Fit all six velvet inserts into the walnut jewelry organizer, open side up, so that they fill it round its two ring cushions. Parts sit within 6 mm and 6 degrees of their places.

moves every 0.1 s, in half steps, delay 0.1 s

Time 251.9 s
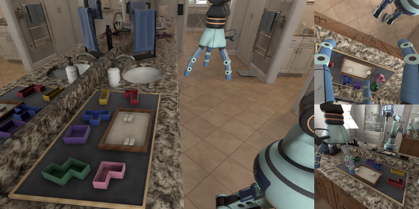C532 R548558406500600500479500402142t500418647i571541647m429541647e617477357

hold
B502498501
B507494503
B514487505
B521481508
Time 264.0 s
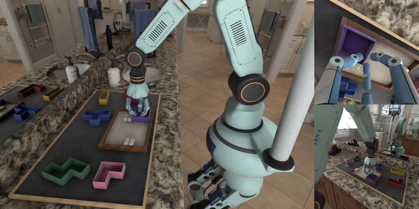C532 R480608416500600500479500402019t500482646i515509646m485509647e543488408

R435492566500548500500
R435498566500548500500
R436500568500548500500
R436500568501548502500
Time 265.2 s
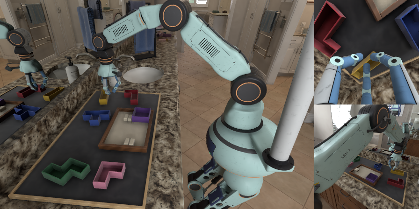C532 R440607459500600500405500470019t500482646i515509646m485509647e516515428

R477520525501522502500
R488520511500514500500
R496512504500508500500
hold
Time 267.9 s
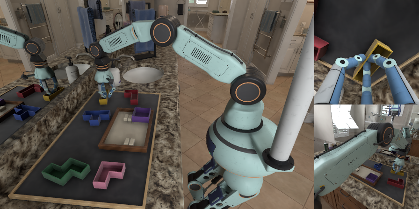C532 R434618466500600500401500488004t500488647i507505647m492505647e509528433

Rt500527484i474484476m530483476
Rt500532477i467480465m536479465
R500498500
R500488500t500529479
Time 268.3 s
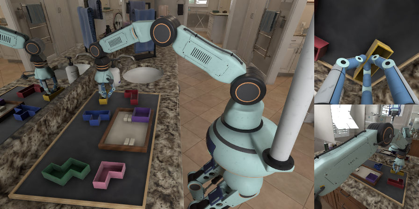C532 R434618466500600500401500488000t500492646i505504646m495504646e509528433

R500474500
R503456496501504502500
R508446489500512500500
R523452466500532500500
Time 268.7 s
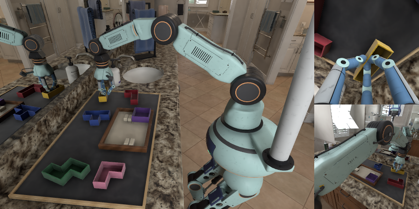C532 R434613466500600500401500489000t500492646i505504646m495504646e510526432

R539466444500550500500
R544480433500556500500
R547494429499556498500
R547500429497558499500
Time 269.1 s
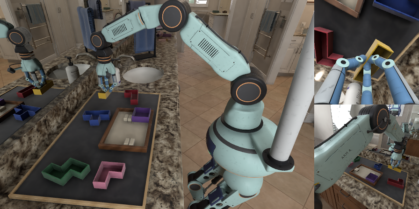C532 R442605453500600501404499527000t500492646i505504646m495504646e519509423

R548500431498558501500
R549498428500558500500
R547498429499556498500
R547500429499556498500
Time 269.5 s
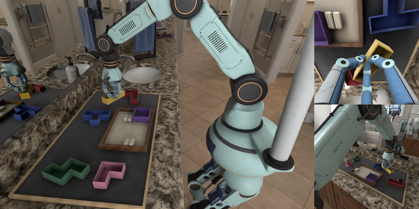C532 R451605439499600501421499562000t500492646i505504646m495504646e526502417

R547500429499558498500
R548500431498558501500
R547500429498558501500
R547500429499556498500
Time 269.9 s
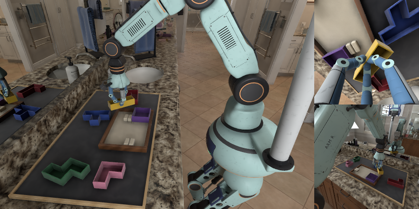C532 R463605421499600501460499592000t500492646i505504646m495504646e536493409

R544502433499554498500
R540504442497548499500
R532506452497540499500
R522508469500530500500
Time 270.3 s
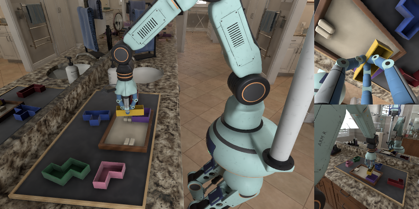C532 R472606409500600500493500600000t500492646i505504646m495504646e540490405

R512510480500518500500
R506506490499508498500
hold
hold
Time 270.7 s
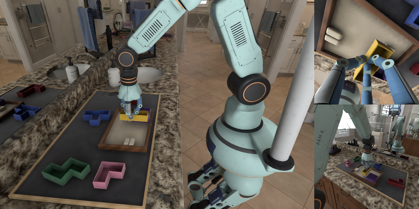C532 R475607404500600500509500600000t500492646i505504646m495504646e542489404

hold
R497504504500502500500
R496510504502504499500
R496518502
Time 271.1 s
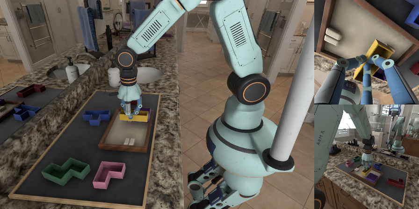C532 R475608404501600500510500600000t500492646i505504646m495504646e541489404

R498524501
R500526500
R502526499
R503524501
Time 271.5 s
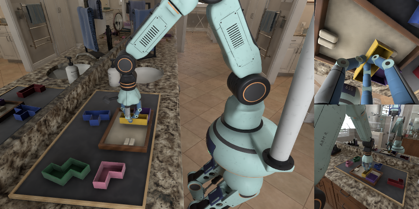C532 R474614404501600501511499599000t500492646i505504646m495504646e537492404

R504518504
R502512504
R501508502
hold
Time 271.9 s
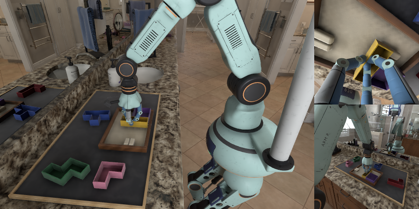C532 R475617405501600501511499599000t500492646i505504646m495504646e536493404

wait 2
Rt500516491i481489486m519488486
Rt500501500i499500500m501500500
Rt500498500i502501500m498501500
Rt500496500i503502500m497502500
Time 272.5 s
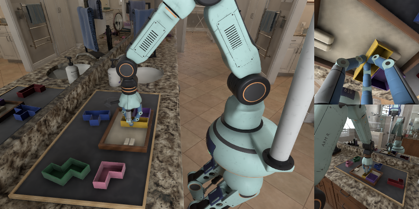C532 R475617405501600501511499599000t500491646i506505647m495505646e535493404

Rt500492499i508504499m492503499
Rt500491499m492503500
Rt500495500
Ri504501501
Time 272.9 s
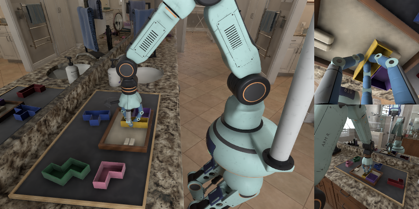C532 R475617405501600501511499599016t500482646i513509646m487508646e535493404

R502496499
R502486499m499500500
R495468494500502500500
R487450482500504500500
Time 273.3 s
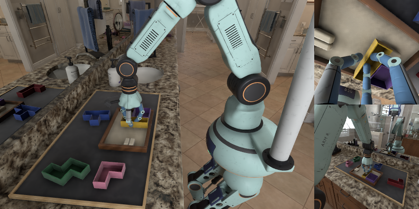C532 R475615405501600501511499599020t500482646i515509647m485509646e537491404

R469454460500508500500
R447472430500512500500
R433488411500512500500
R427496405498512501500
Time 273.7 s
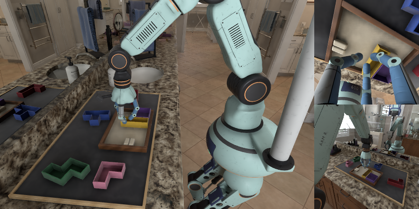C532 R468607396501600501516499599020t500482646i515509647m485509646e537492401

R428500406498514501500
R431500407498514501500
R430502405498514501500
R432504409499514503500
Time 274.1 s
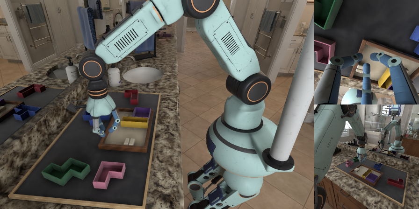C532 R452606375501600501526499596020t500482646i515509647m485509646e525501392

R436508418499512503500
R448514432498510501500
R462520452498508501500
R479524472
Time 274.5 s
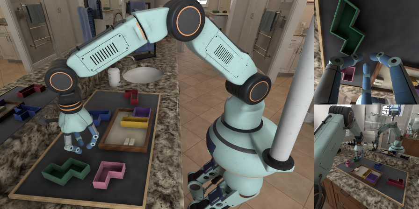C532 R438608357501600501535499594020t500482646i515509647m485509646e515515382

R492520488499502503500
R496510497
hold
hold
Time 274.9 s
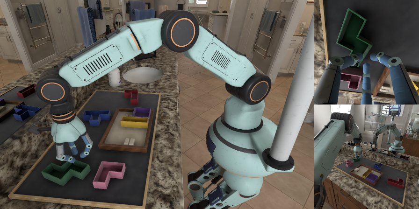C532 R435612353500600500538500593020t500482646i515509647m485509646e512520380

R500500500
R500506500
R496514502
R497522504
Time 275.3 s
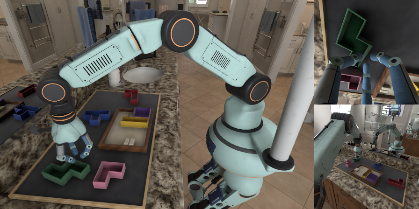C532 R435613354500600500537500593020t500482646i515509647m485509646e512520380

R498526501
R500524500
R500516500
R500510500
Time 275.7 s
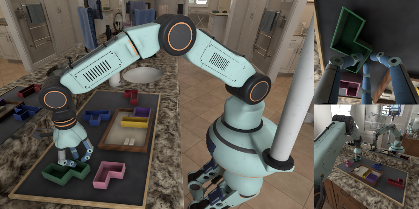C532 R435618354500600500537500593020t500482646i515509647m485509646e511522380

hold
hold
hold
Rt500505500i495497500m504498500
hold
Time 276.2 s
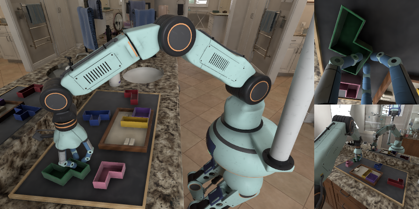C532 R435619354500600500537500593020t500482646i515509647m485509646e511522380

Rt500505500m504498500
Rt500505500i495497499m504497500
Rt500505500i495497499m504497500
Rt500505500i495497500m504497500
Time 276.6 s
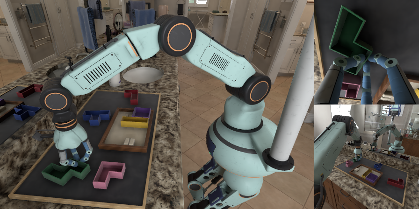C532 R435619354500600500537500593007t500488647i510506647m489506647e511522380

Rt500499500i496497500m504497500
Ri495497500m500500499
Rt500513493i486491490m514492491
Rt500525485i474484477m526485478
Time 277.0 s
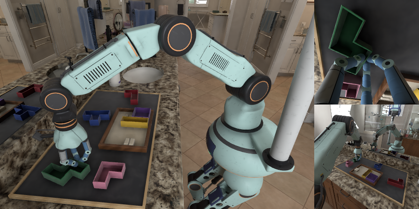C532 R435619354500600500537500593002t500488647i505504647m492504646e511522380

Rt500532478i467480464m534480467
Ri468480466
R500494500
R500482500
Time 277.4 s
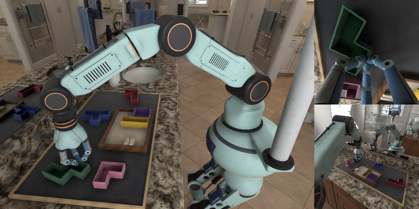C532 R435618354500600500537500593000t500491646i504504646m494504645e511522380

R501464502
R505446506499498498500
R523444529499494498500
R549456562500488500500
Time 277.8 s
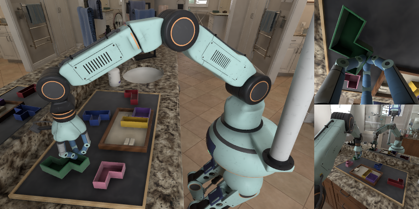C532 R437609356500600500536500593000t500491646i504504646m494504645e514516382

R571474587500482500500
R580490596500482500500
R580498596502482499500
R579502595502482499500
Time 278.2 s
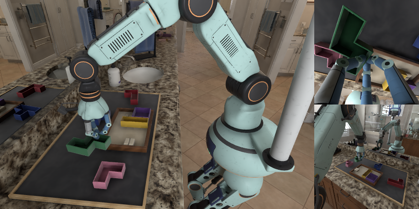C532 R454605377500600500523500597000t500491646i504504646m494504645e528499393

R573506586502482499500
R562512574502486499500
R545520554501490497500
R524526530501492497500
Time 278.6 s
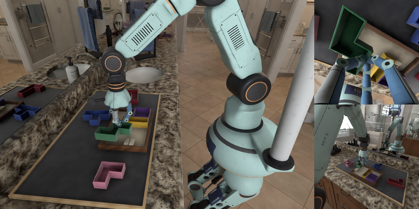C532 R468608393500600500512500599000t500491646i504504646m494504645e536492400

R509522513
R504510503500498500500
hold
hold
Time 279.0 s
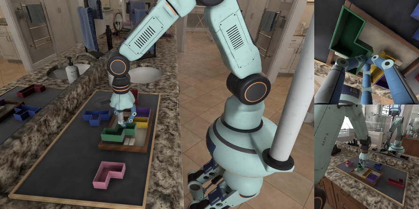C532 R469611394500600500510500600000t500491646i504504646m494504645e536493400

hold
R498502501
R498508501499498503500
R498510501499496503500
R499508503
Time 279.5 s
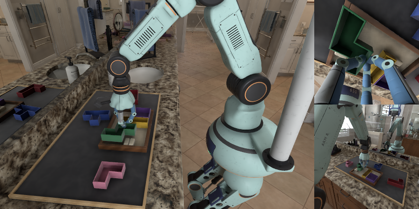C532 R469612394499600500509500600000t500491646i504504646m494504645e535493400

R500508500
R500508500
R500508500
R500506500
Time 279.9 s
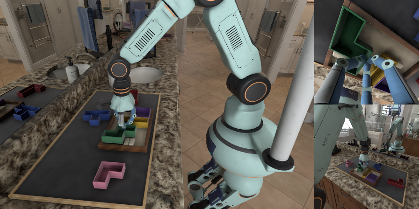C532 R469614394499600500508500600000t500491646i504504646m494504645e534494400

R500508500
R500510500
R500510500
R499508498
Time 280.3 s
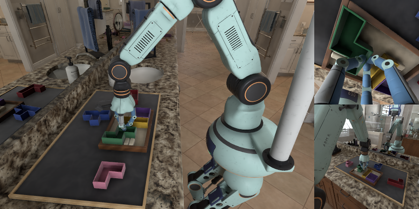C532 R469616394499600500508500600000t500491646i504504646m494504645e533494400

R499508498
R500506500
R500504500
hold
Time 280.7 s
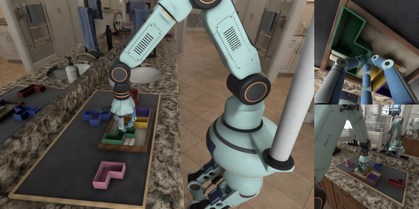C532 R469617394499600500508500600000t500491646i504504646m494504645e532495400

hold
Rt500524484i473483475m527484476
Rt500510495i489493492m512493493
Rt500499500i501500500m499500500
Rt500497500i502501500m498501500
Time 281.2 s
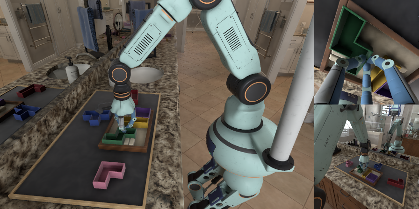C532 R469617394499600500508500600000t500491646i505505646m494505645e532495400

Rt500495500i503502500m496502500
Rt500492499i508504499m494503500
Rt500492500i508503500m494503501
Rt500496500m495502501
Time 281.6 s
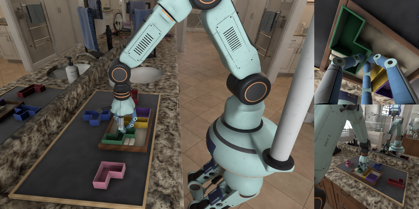C532 R469617394499600500508500600011t500484646i510507646m489507645e532495400

Rt500500501i504501501
R500490500m498501500
R500480500
R490462507
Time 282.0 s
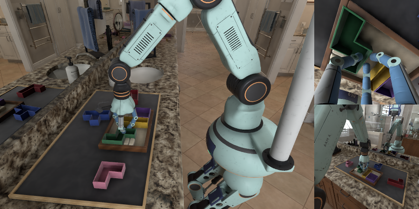C532 R469615394499600500508500600018t500482647i515509646m485509646e534494400

R478450518500498500500
R451456540500494500500
R424476563502492499500m500500501
R410492575502492499500
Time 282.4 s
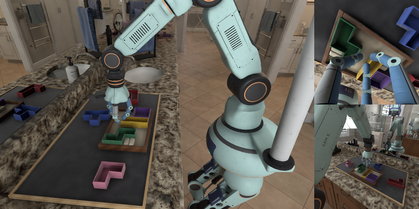C532 R461607401499600500505500600019t500482647i515509646m485509646e534494402

R408500575500490500500
R410502575500490500500
R416504569502492499500i501500500
R426508562503494501500
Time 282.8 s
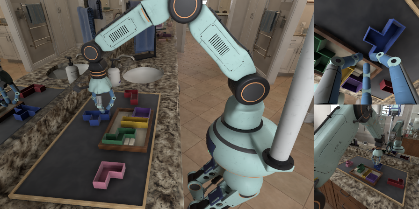C532 R441606417500600500498500600019t500482647i515509647m485509647e521505408

R441514548501494502500
R460520531
R479522517501498502500
R492514506
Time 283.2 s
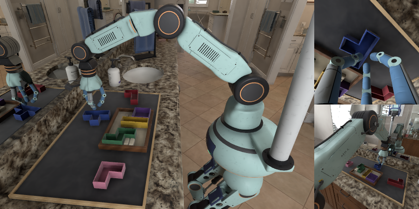C532 R430611427500600500494500600019t500482647i516509647m485509647e510519414

hold
R500500500
hold
hold
R497508504
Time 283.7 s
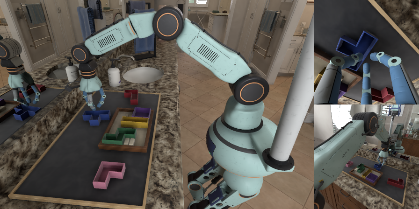C532 R429611427500600500494500600019t500482647i516509647m485509647e510519414

R496520509
R496526506
R499528503
R502520499
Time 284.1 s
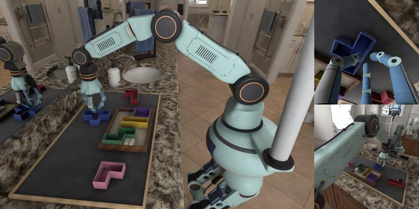C532 R429616429500600500494500600019t500482647i516509647m485509647e508521415

R502512499
R500506500
hold
hold
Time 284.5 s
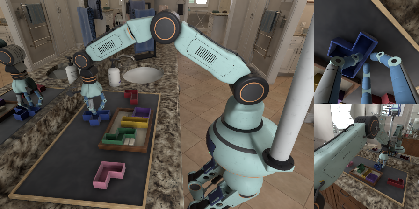C532 R429618429500600500494500600019t500482647i516509647m485509647e508522415

Rt500505500i496498500m505497500
Rt500506500
Rt500506500i496498500m505497500
Rt500506500i495498500m505497500
Rt500506500i496498500m505497500
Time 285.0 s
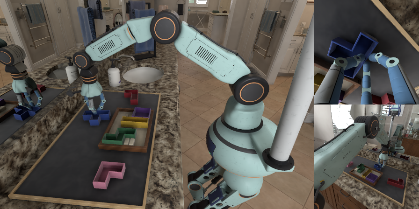C532 R429618429500600500494500600009t500488647i512507647m489506647e508522415

Rt500501499i495497500m506497499
Rt500500499i495497500m501499499
Ri495496500
Rt500506497i495496496m506495496
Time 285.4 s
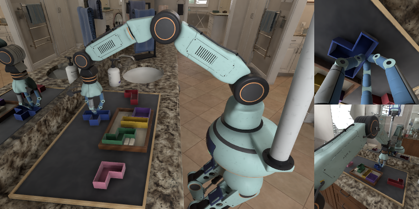C532 R429618429500600500494500600004t500488647i508505648m493505647e508522415

Rt500518490i481488485m522487485
Rt500528482i470482471m533481471
Rt500531478i466480466m535479465
hold
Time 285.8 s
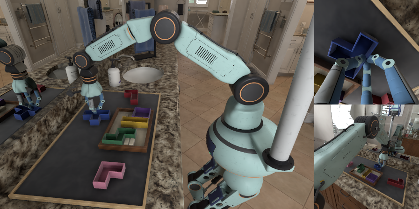C532 R429618429500600500494500600000t500491646i506504646m496504646e508522415

R500490500
R500480500i467480467
R500464500498498501500
R503452496498494501500
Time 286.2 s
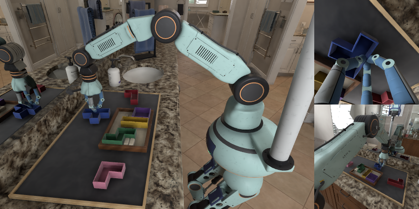C532 R429614429499600500494500600000t500491646i505504646m496504646e509520415

R512452485499474498500
R522462469501452497500
R532474457502440499500
R537486454500438500500
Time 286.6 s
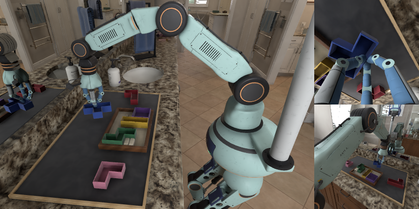C532 R433605423500600500463500593000t500491646i505504646m496504646e514513411

R538494452500438500500
R538498452500438500500
R537500450499436498500
R537500452499438498500
